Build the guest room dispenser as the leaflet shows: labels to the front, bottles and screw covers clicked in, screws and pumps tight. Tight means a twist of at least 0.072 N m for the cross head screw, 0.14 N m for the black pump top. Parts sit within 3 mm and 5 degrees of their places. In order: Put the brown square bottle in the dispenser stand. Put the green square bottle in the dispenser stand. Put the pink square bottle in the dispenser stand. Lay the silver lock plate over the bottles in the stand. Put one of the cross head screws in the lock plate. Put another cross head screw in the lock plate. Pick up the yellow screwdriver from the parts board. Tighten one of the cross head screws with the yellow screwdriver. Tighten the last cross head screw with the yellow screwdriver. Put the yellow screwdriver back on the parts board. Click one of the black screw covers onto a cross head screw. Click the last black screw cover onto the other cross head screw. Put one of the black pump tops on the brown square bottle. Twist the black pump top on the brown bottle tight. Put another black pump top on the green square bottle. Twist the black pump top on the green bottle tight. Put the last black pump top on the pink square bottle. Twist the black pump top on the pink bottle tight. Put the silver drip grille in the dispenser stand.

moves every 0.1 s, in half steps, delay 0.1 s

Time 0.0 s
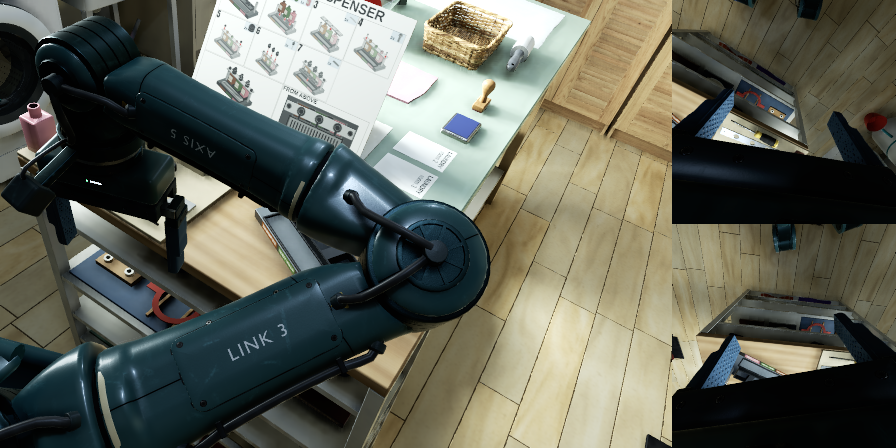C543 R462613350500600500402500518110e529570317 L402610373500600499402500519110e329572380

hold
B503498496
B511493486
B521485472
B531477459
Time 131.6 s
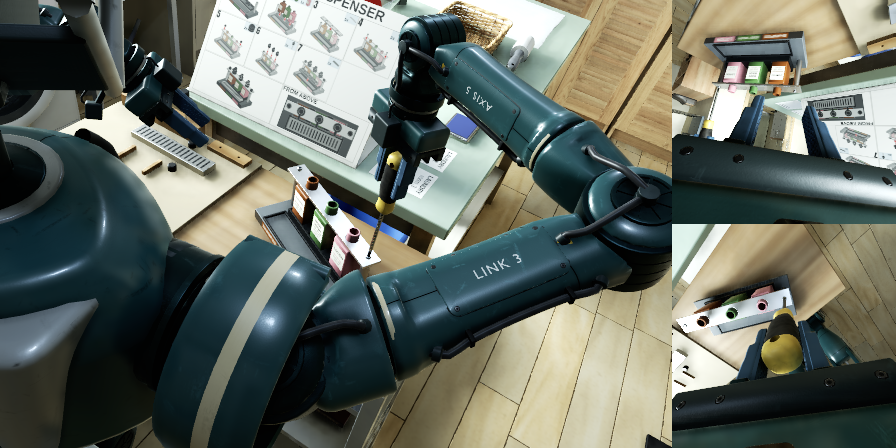C543 R540620400502600500540499408033e575567333 L469631433570571510486500599045e356591416

R500506500501620502500e498486493
R500506500501620502500
R499504502501614502500
R499496502501574502500
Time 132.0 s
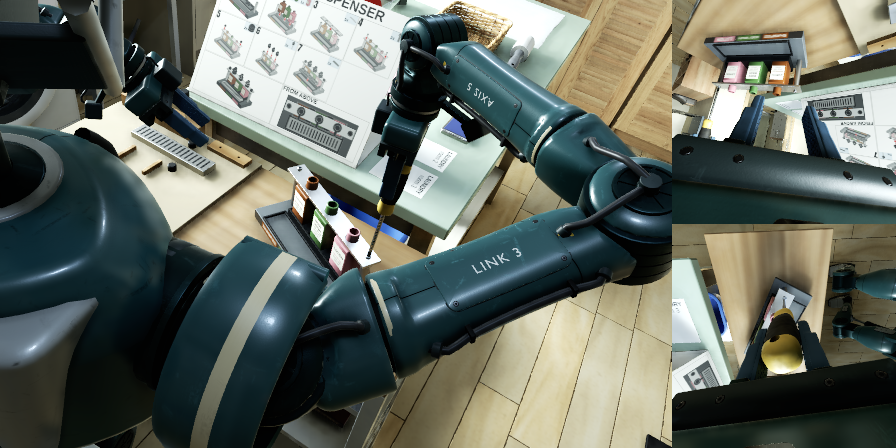C543 R541620399501600499447500415033e574564332 L469631433570571510486500599045e356591416

R499486502501522502500
R498486501502458501500
R498492499502410501500
R498500499500386500500e503512503
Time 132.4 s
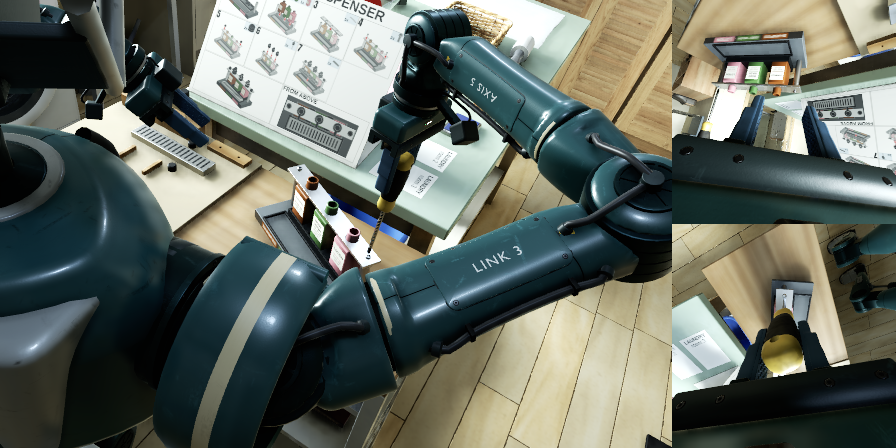C543 R541618400500600500440500420033e574564332 L469631433570571510486501599045e356591416

R499500502500382500500
R498498501500380500500
R498498499500380500500e504510501
R499500498502380501500
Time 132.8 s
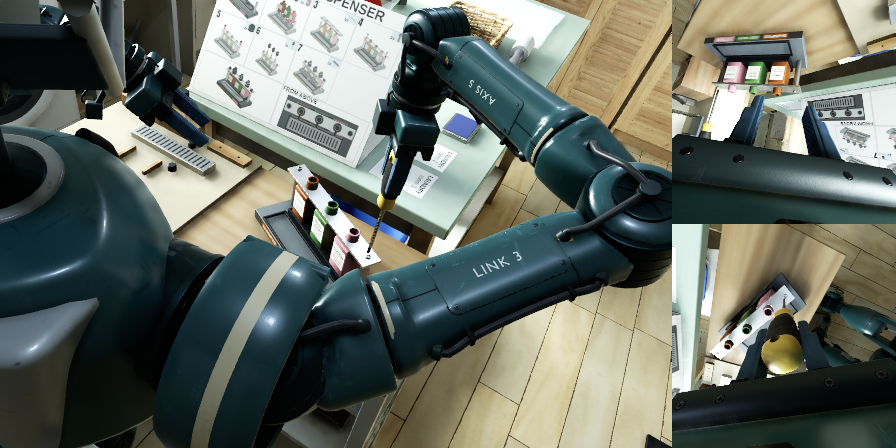C543 R540618400500600499518499402033e574566333 L469631433570571510486501599045e356591416

R499500498502380501500
R499502498501380498500e504512501
R500500500501382498500
R498500499500382500500
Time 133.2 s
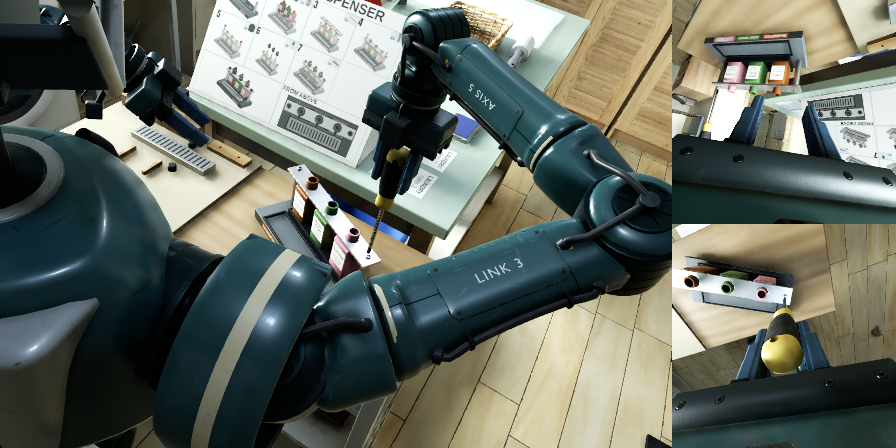C543 R540618399500600500587500450033e575569333 L469631433570571510486501599045e356591416

R501500498500382500500e502506499
R501500496502380501500
R501498498502380501500
R501500498500380500500
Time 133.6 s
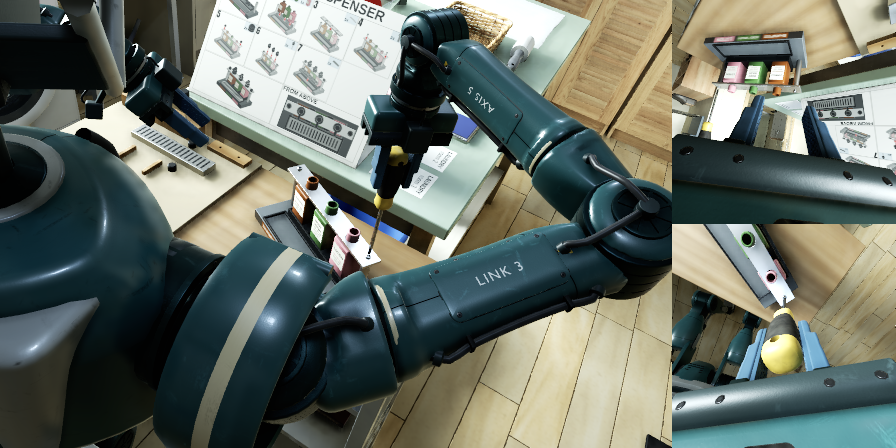C543 R540618399500600501595499532033e576571333 L469631433570571510486501599045e356591416

R502500499500382500500
R502500499500380500500e502508501
R502500499500380500500
R502498501500380500500
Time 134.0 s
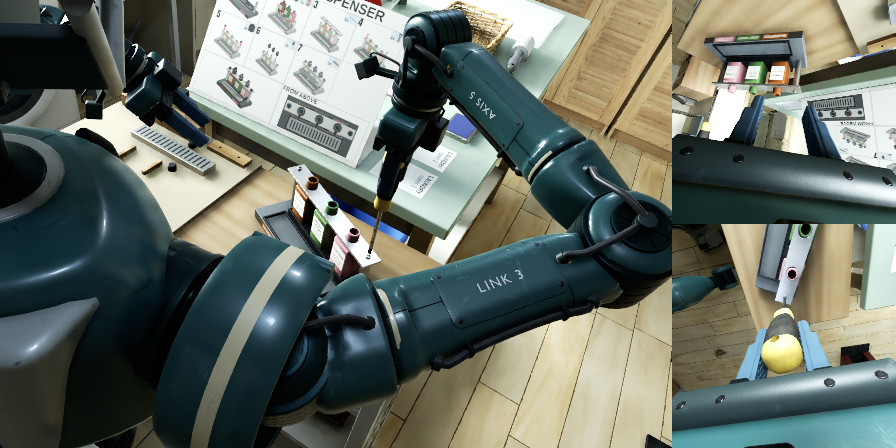C543 R540618399500600501538500593033e577574333 L469631433570571510486501599045e356591416

R502500501500380500500e501508502
R502500501500382500500
R502500501500388500500
R502500501500428500500
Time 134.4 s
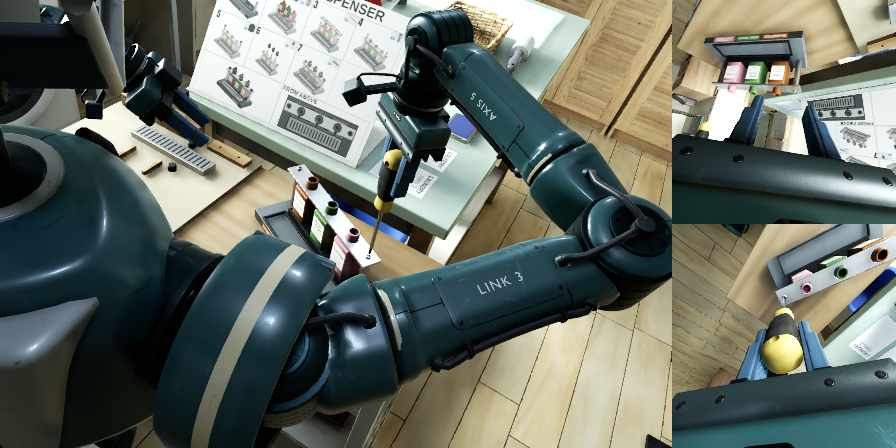C543 R541618399499600500446500584033e577576334 L469631433570571510486501599045e356591416

R500500500500472500500
hold
hold
hold
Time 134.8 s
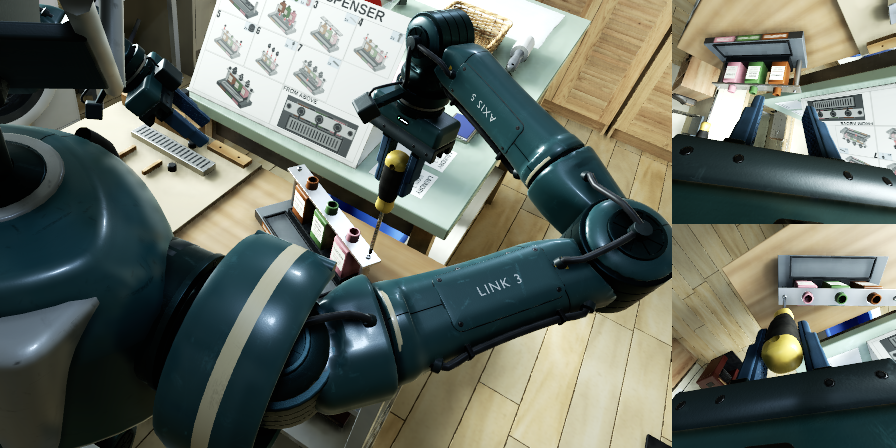C543 R541618399499600500429500570033e577577334 L469631433570571510486501599045e356591416

hold
R502508501
R502516501500506500500
R500514500500546500500e502498494
R498506499500592500500e499490496
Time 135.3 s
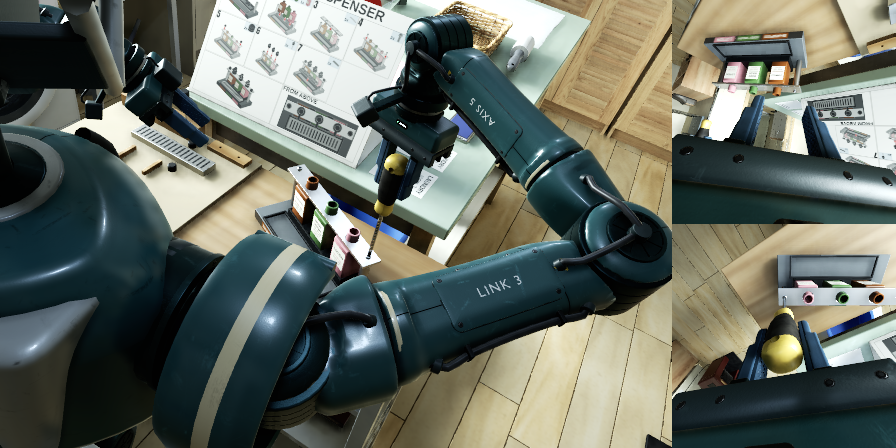C543 R541620399499600500432500573033e577577334 L469631433570571510486501599045e356591416

R498502499500614500500
R498502499500618500500
R498504501500620500500
R498504501500620500500e499490498
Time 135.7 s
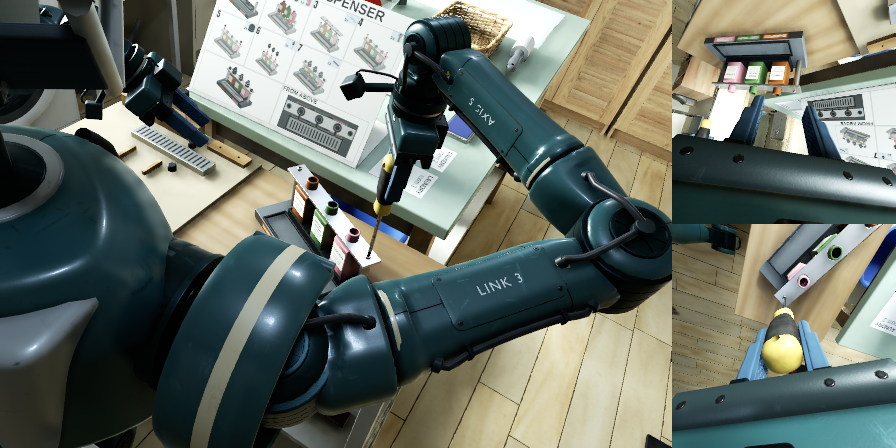C543 R540620399500600500506500600033e577576333 L469631433570571510486501599045e356591416

R499504502500620500500
R499504502500620500500
R499504504500620500500e496486501
R499504504500618500500
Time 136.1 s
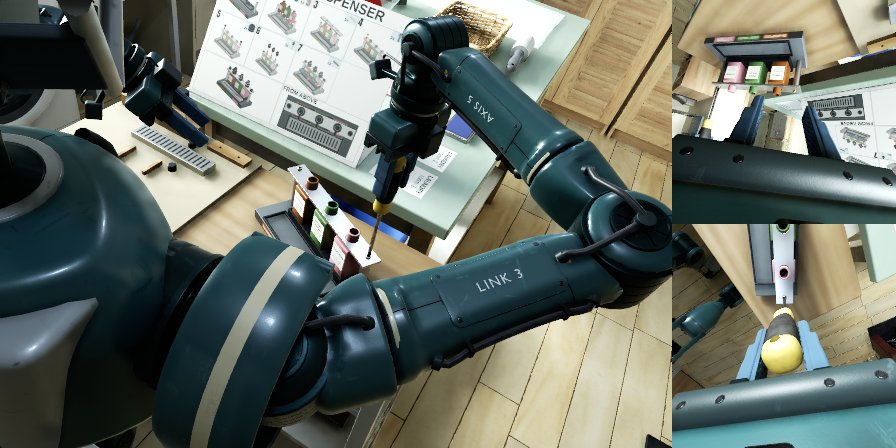C543 R540620399500600500585500552033e576573333 L469631433570571510486500599045e356591416

R499504504500620500500
R501504502500620500500
R501504502502620501500
R501504502502620501500e497486497
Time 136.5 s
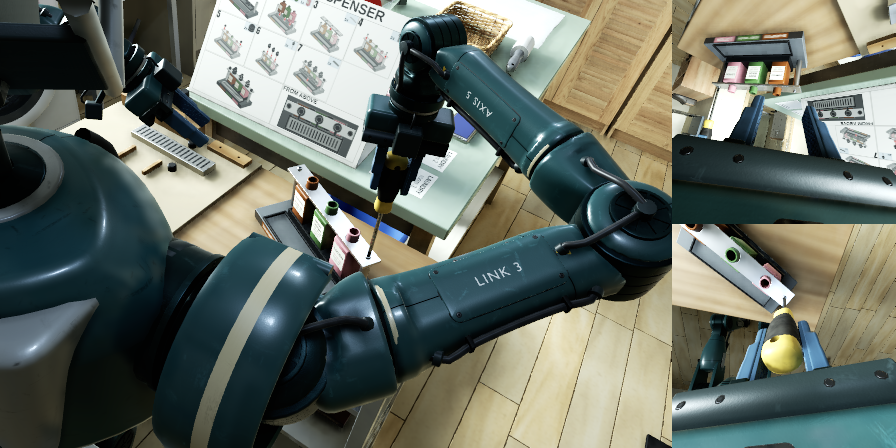C543 R540620399500600500598499480033e576571333 L469631433570571510486501599045e356591416

R501504504500620500500
R501504504500620500500
R501504502500618500500
R501504502502620501500e497488495
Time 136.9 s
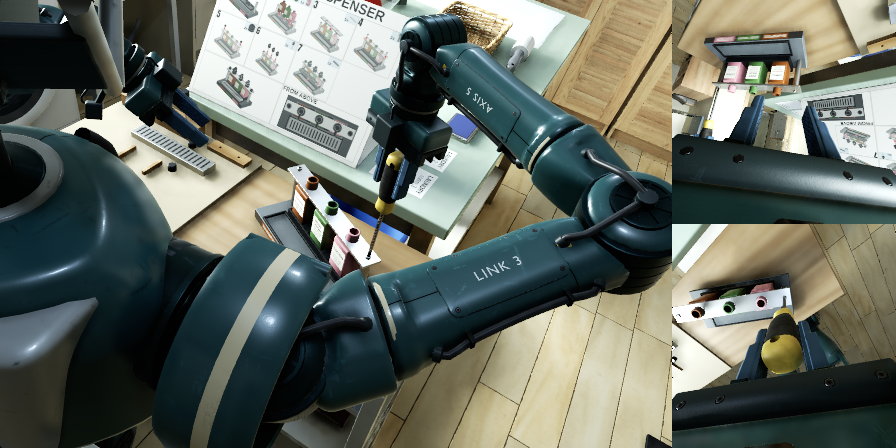C543 R540620400501600499549499413033e575569333 L469631433570571510486500599045e356591416

R501504502500622500500
R501504502500620500500
R502504501500620500500
R502502501502612501500e498488491
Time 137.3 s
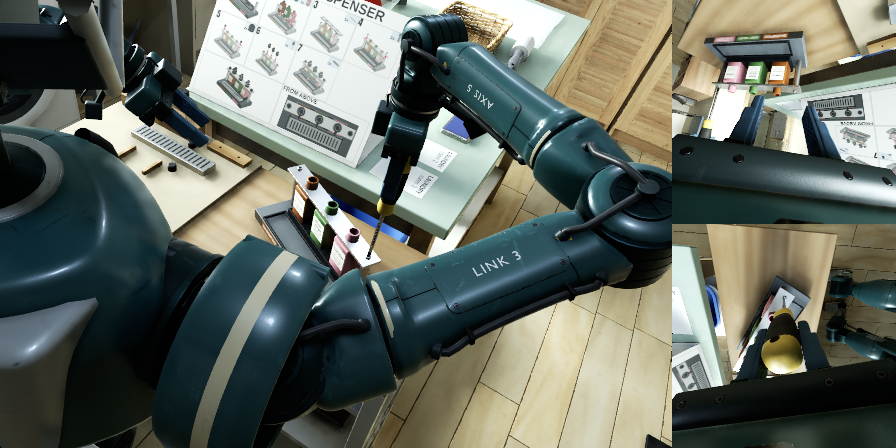C543 R541620400500600499466499406033e574566333 L469631433570571510486501599045e356591416

R502494501502572501500
R500486500500522500500
R499484502502458501500
R499492502502408501500
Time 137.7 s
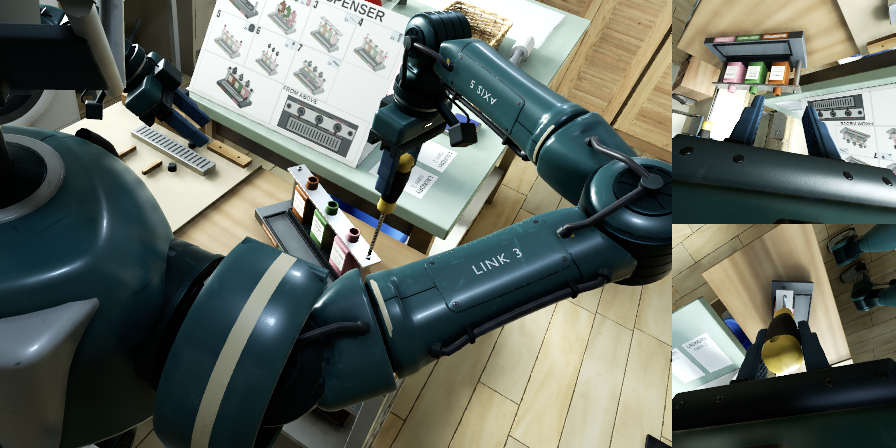C543 R541618400500600499434499425033e574564332 L469631434570571510486501599045e356591416

R500500500500386500500e503510503
R498500499501382498500
R498498499502382499500
R498500499500380500500
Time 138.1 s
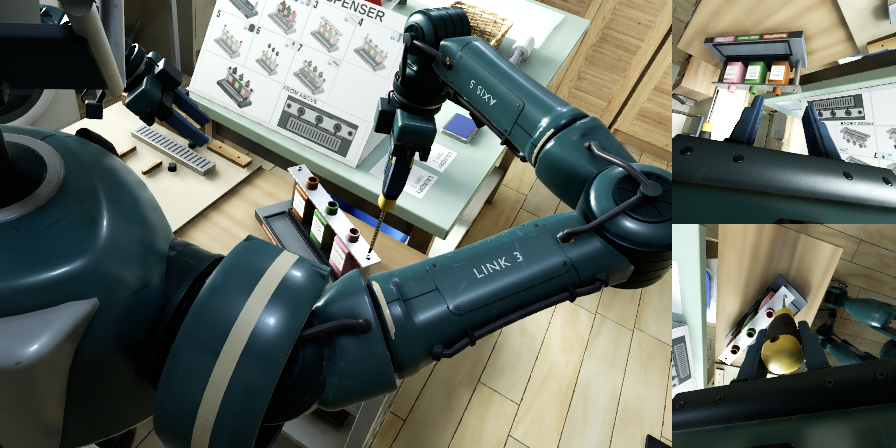C543 R540617400501600500519500402033e575567333 L469631434570571510486501599045e356591416

R498500499500382500500e501508502
R498500499500382500500
R499500498502380501500
R501500498502380501500
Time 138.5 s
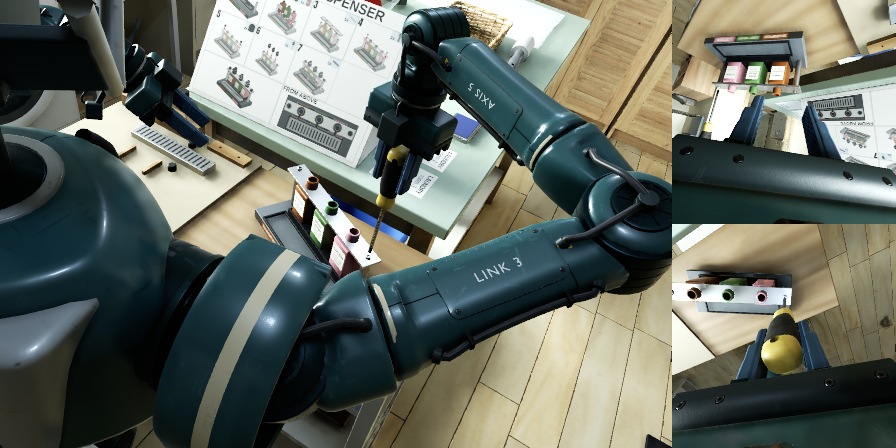C543 R540618400500600500581500441033e575569333 L469631433570571510486501599045e356591416

R501500498500382500500e502506501
R499500498500382500500
R499498498500380500500
R501500498500380500500
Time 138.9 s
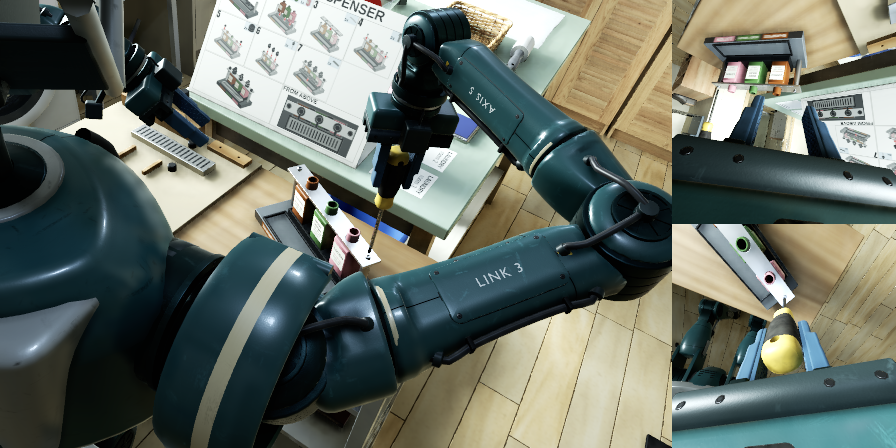C543 R540618399500600500595500533033e576572333 L469631433570571510486501599045e356591416

R502500499502382501500
R502500499502380501500e502508499
R502500499500380500500
R502498499500380500500
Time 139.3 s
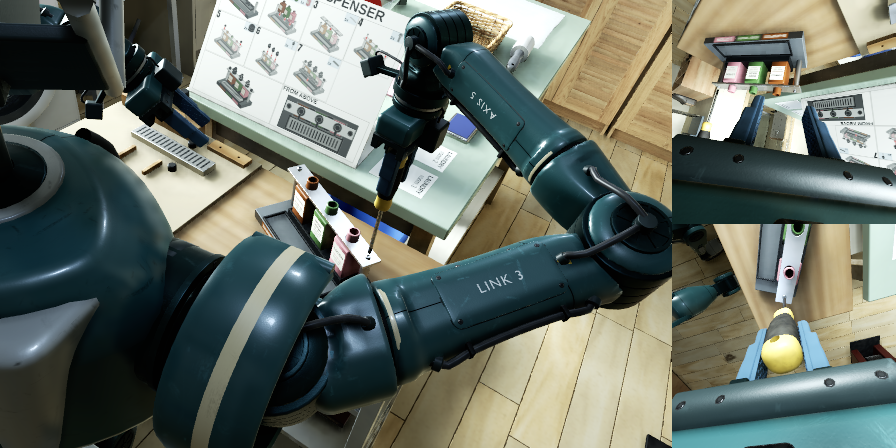C543 R540618399500600500538500593033e577574333 L469631433570571510486501599045e356591416

R502500501500380500500e502508501
R502500501500380500500
R502500501502382501500
R502502501502388501500
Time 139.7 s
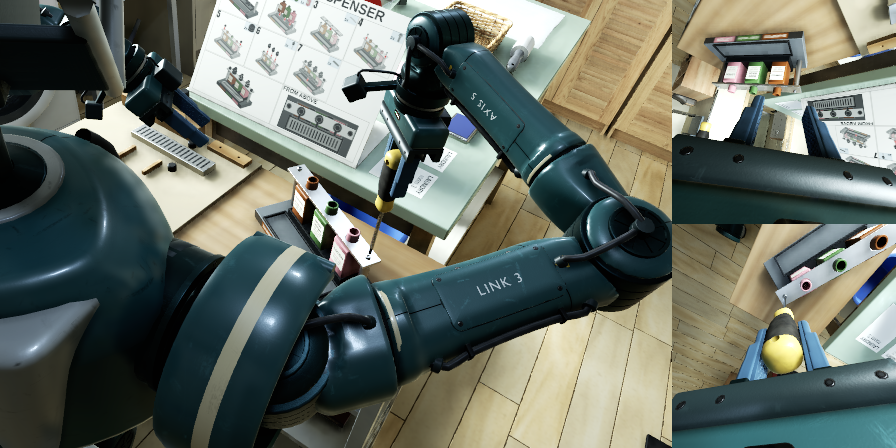C543 R541618399499600500464500593033e577576334 L469631433570571510486501599045e356591416

R502510501500428500500
R500516500500480500500
R498514499500542500500e499492498
R498506499501590498500
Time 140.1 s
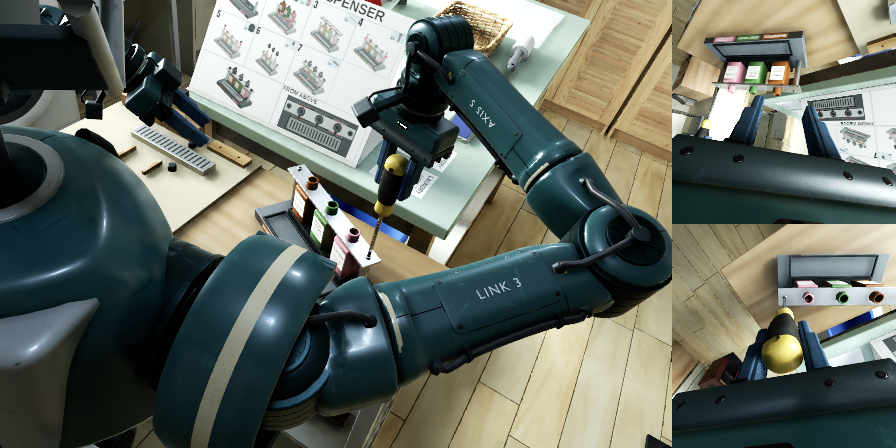C543 R541620399499600500432499574033e577578334 L469631433570571510486501599045e356591416

R498504499498614499500
R498504499498622499500
R498504499500622500500
R498504501500620500500e499490498
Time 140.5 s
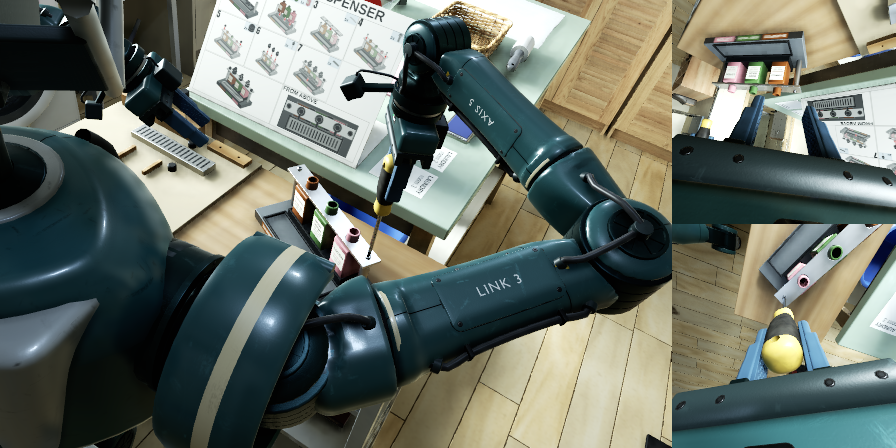C543 R540620399500600500506500600033e577576333 L469631433570571510486501599045e356591416

R499504502500622500500
R499504502500620500500
R499504502500620500500
R499504504500620500500e498490499
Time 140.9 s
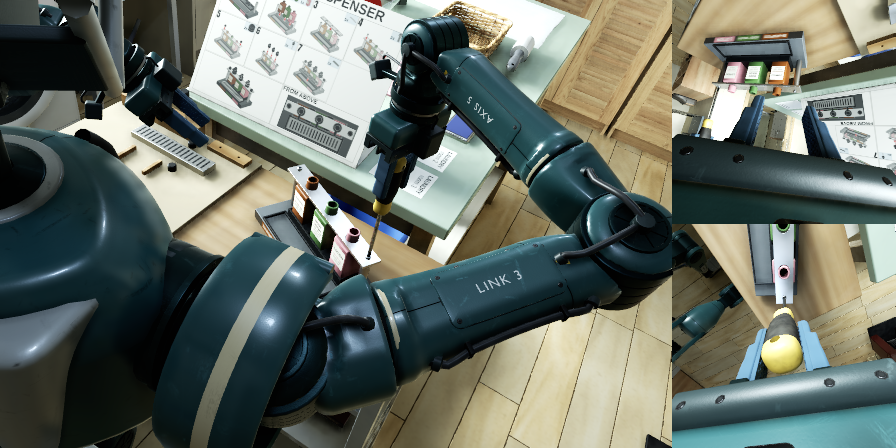C543 R540620399500600500579500561033e577574333 L469631433570571510486501599045e356591416

R499504504500622500500
R499504504500622500500
R501504504500622500500e496486499
R501504504502622501500
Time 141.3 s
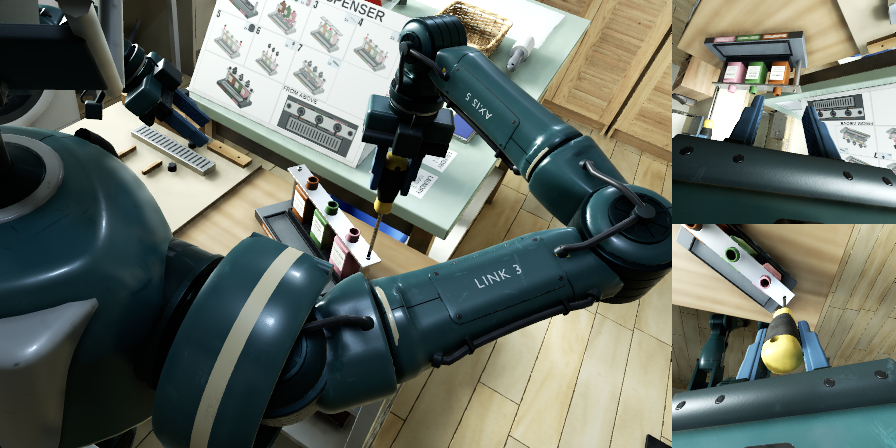C543 R540620399501600500598499481033e576572334 L469631433570571510486500599045e356591416

R501504502502622501500
R501504502502622499500
R501504502500622500500e497488497
R501504502500622500500
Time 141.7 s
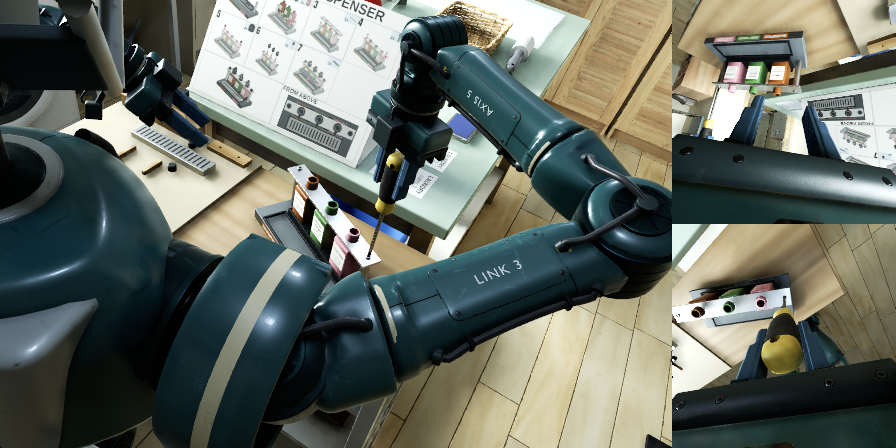C543 R540620399500600499549499413033e576570333 L469631433570571510486501599045e356591416

R501504502500620500500
R501504502500620500500
R502504501500622500500e497486495
R502504501500612500500
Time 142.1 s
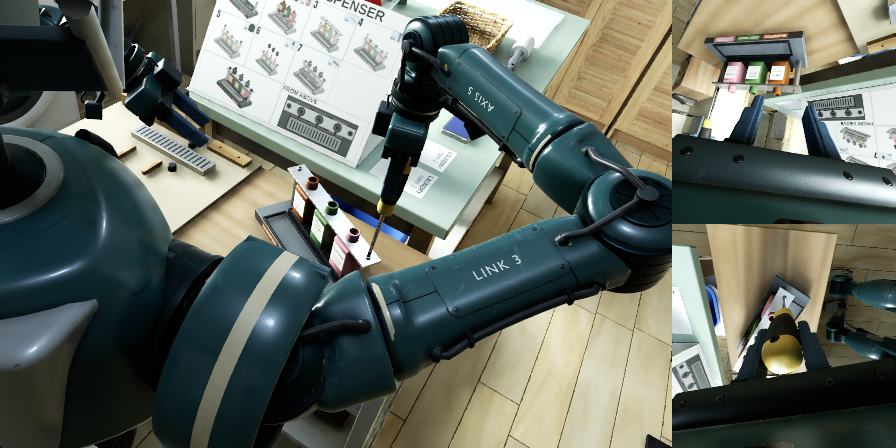C543 R541620400500600499466499406033e575568333 L469631433570571510486501599045e356591416

R502504501501572498500
R502504501500530500500
hold
hold
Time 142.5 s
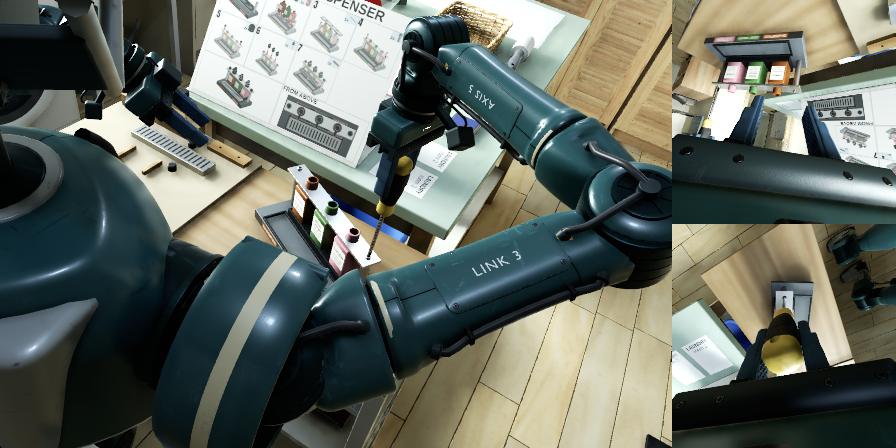C543 R541620400500600499430499428033e574566332 L469631433570571510486501599045e356591416

R500496500
R499490502501492498500
R499488502502454499500
R498494501502410501500
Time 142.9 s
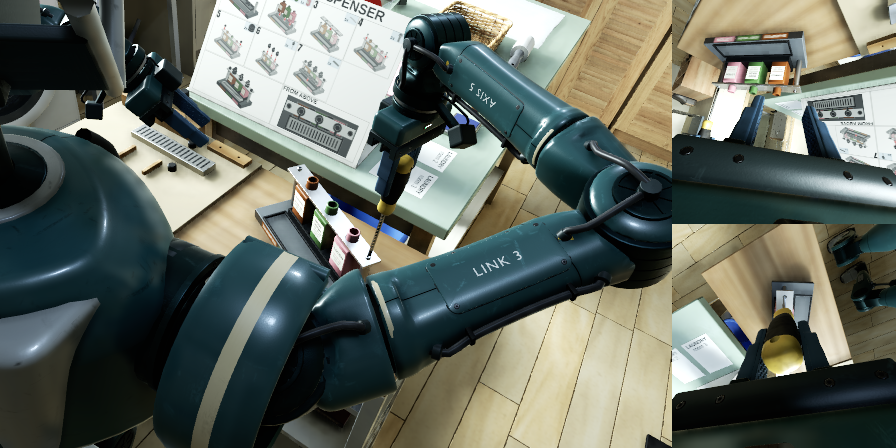C543 R541619400500600499434500425033e574566332 L469631433570571510486501599045e356591416

R498500499500384500500e503510503
R500500500500380500500
R498498499500380500500
R498500499500382500500
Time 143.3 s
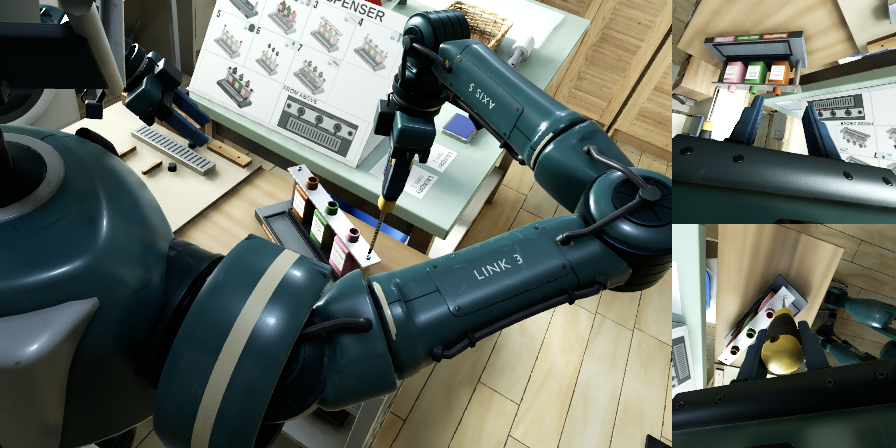C543 R541618400500600500508500400033e575568333 L469631433570571510486501599045e356591416

R498500499502380501500e502508501
R498500499502380501500
R499498498502380501500
R499500498501380498500
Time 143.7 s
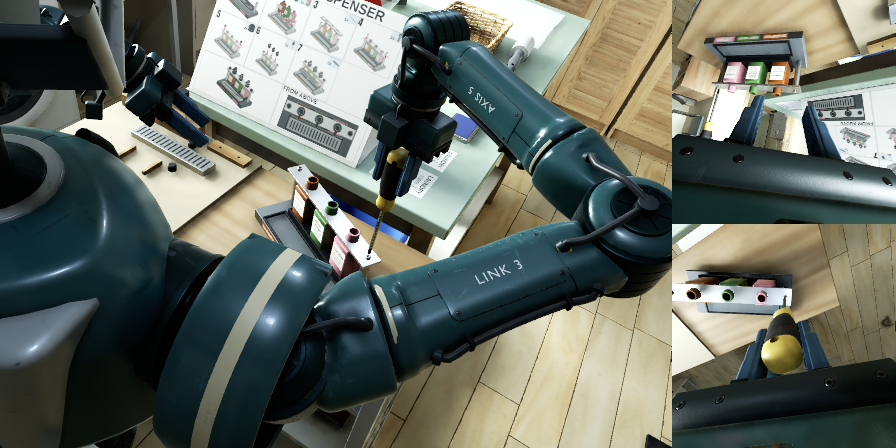C543 R540618400500600500586500449033e576571333 L469631433570571510486501599045e356591416

R501500498501380498500e502508501
R501500498500382500500
R501500498500380500500
R501500498500380500500
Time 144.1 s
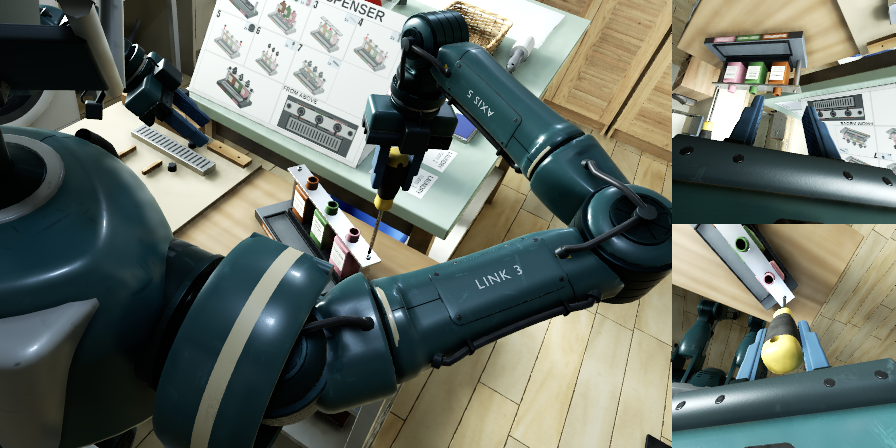C543 R540618399500600500598500522033e576572333 L469631433570571510486501599045e356591416

R501498498500380500500e502506499
R502500499500380500500
R502500499500380500500
R502500499500380500500
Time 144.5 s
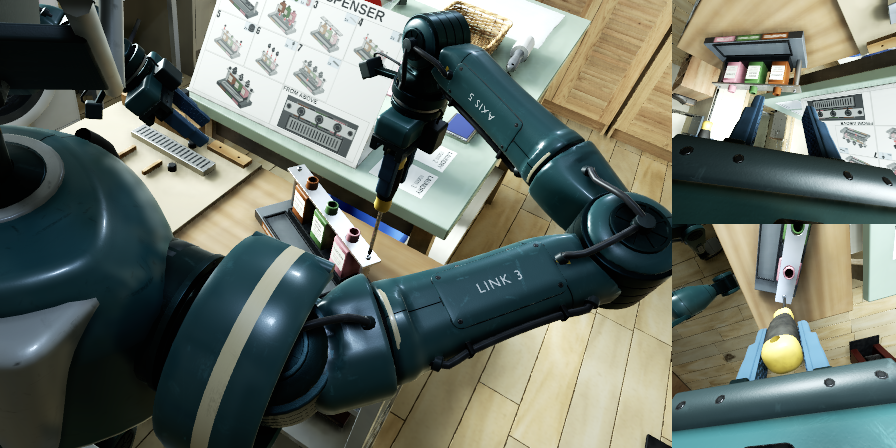C543 R540618399500600500548500588033e577574334 L469631433570571510486501599045e356591416

R502498501500380500500e502508501
R502500501500382500500
R502500501500380500500
R502502501500388500500e502508501
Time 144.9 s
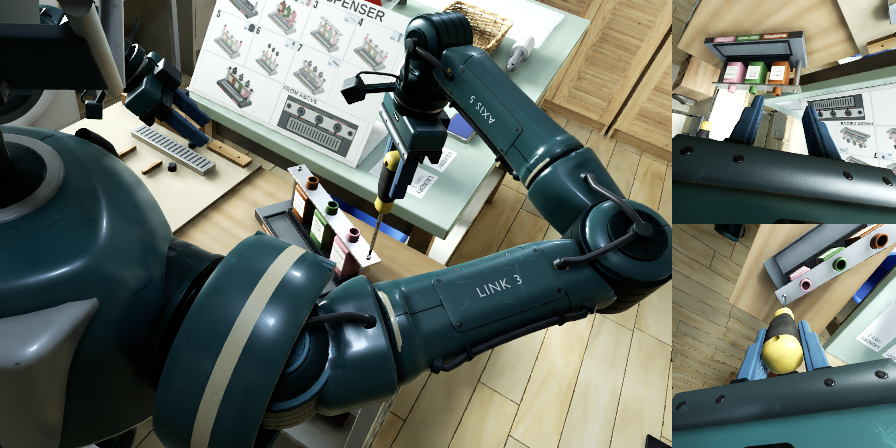C543 R541618399500600500464500593033e577577334 L469631433570571510486501599045e356591416

R502510501500428500500
R500518500500478500500
R498514499500540500500
R498508499498586499500
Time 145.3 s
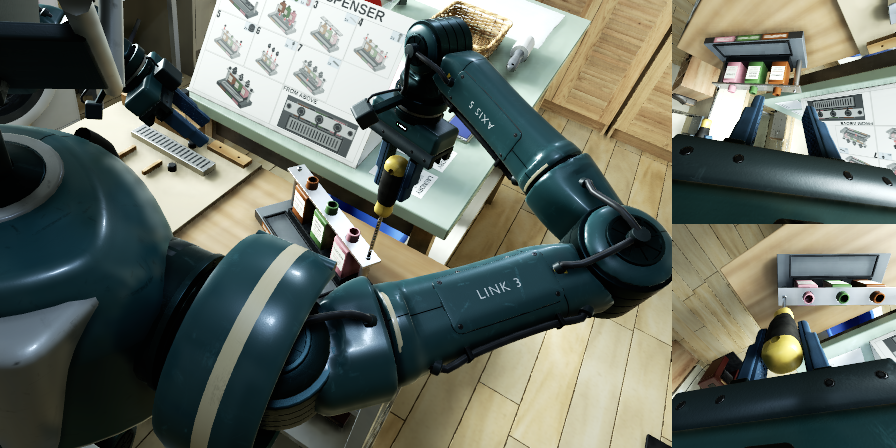C543 R541620399500600500432499574033e577578334 L469631433570571510486500599045e356591416

R498508499498608499500e499490498
R498508499499614502500e499490496
R498508499500614500500e499492498
R498508501500616500500e501496496
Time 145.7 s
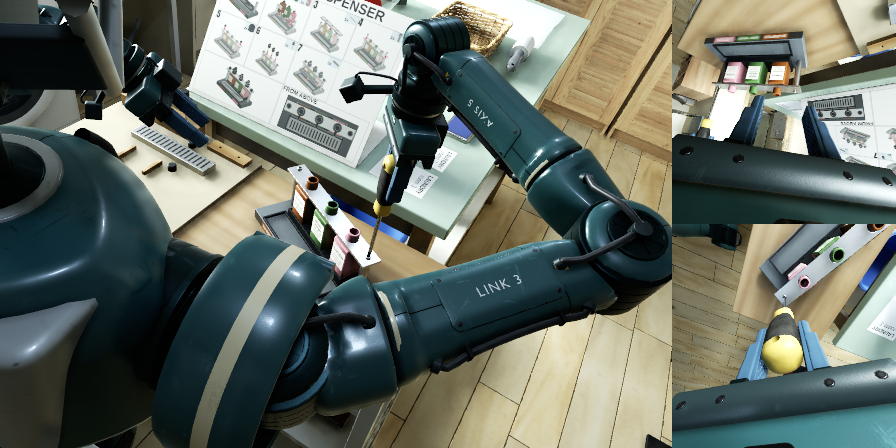C543 R540620399500600500510500599033e577576334 L469631433570571510486500599045e356591416

R498508501500616500500e498492499
R497510503500614500500
R499510504502614501500
R499510504502606501500
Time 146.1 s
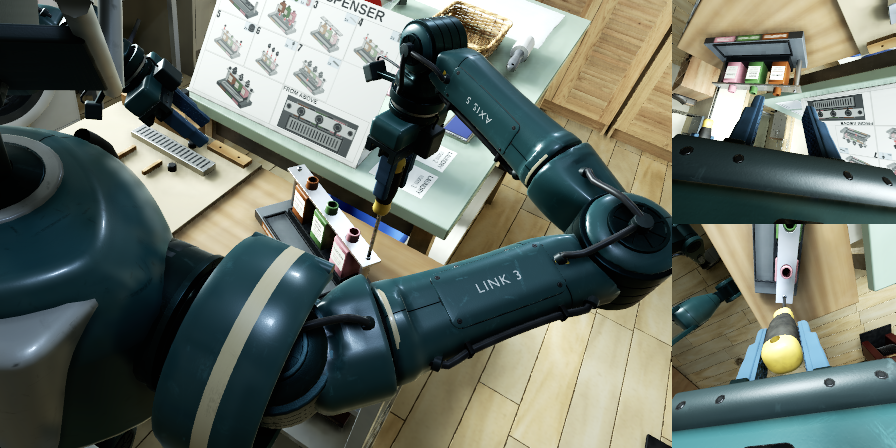C543 R540620399501600500573500569033e577575334 L469631433570571510486500599045e356591416

R499510502501570502500
R499508502500530500500
hold
hold
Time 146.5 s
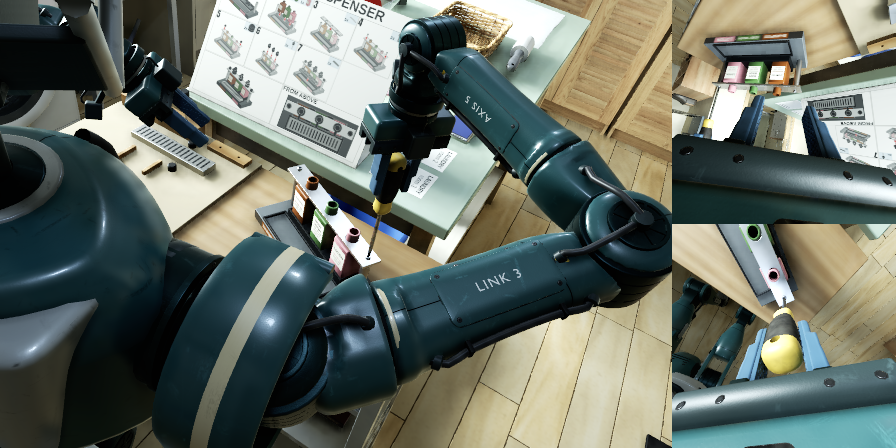C543 R540620399501600500594499534033e577574334 L469631433570571510486500599045e356591416

R501508502501536502500
R501508502501564502500e502496492
R499508502502554501500e499492498
hold
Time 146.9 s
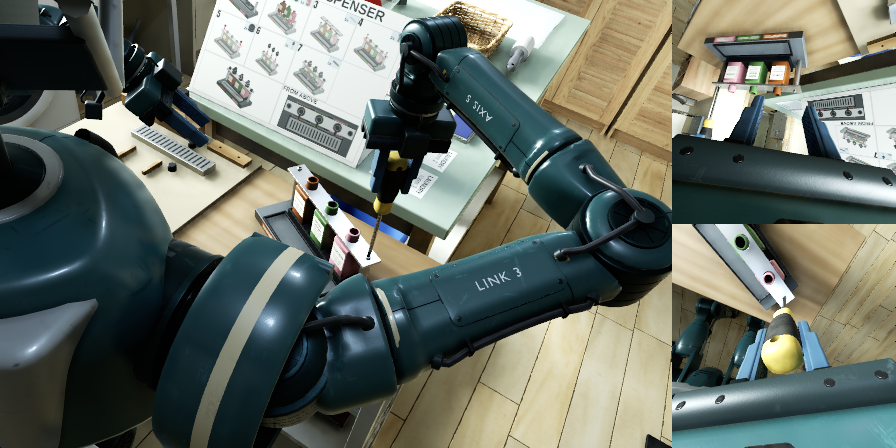C543 R540620399500600500600500508033e576574334 L469631433570571510486500599045e356591416

hold
hold
R501508502501538502500
R501508502501566502500
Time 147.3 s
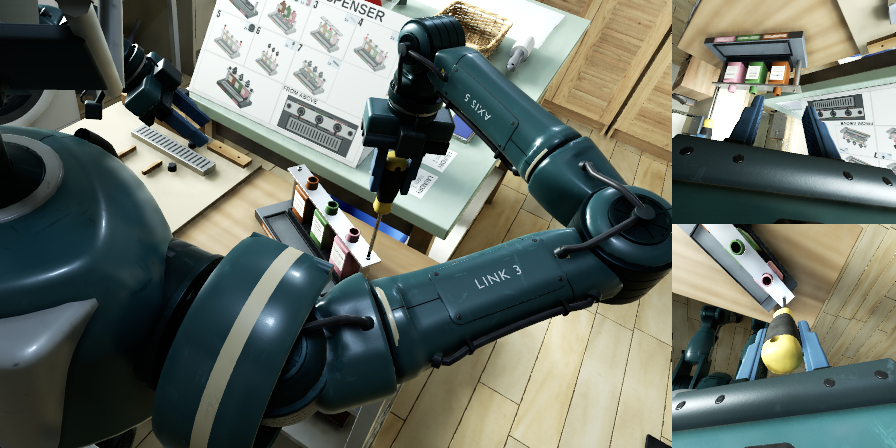C543 R540620399501600500600499502033e576573334 L469631433570571510486500599045e356591416

R501508502500554500500
hold
R499508502
hold
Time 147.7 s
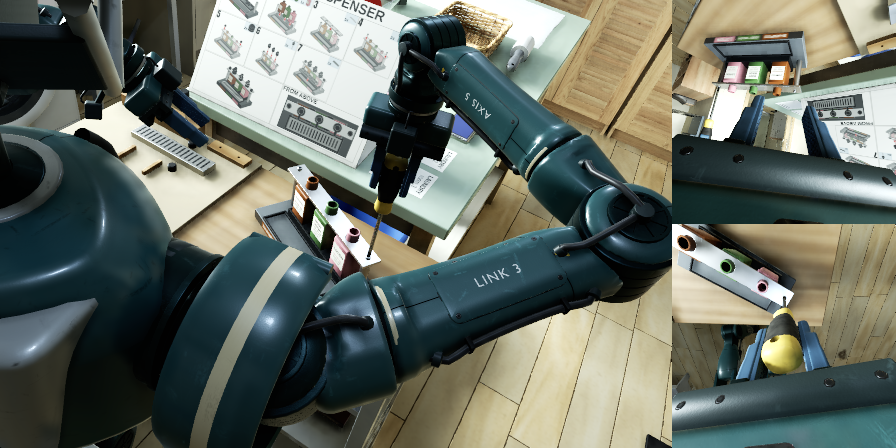C543 R540620399501600500596499473033e576572334 L469631433570571510486500599045e356591416

R499508502502506501500
R501508502502522501500
R501508502501536502500
R501508502501530502500
hold
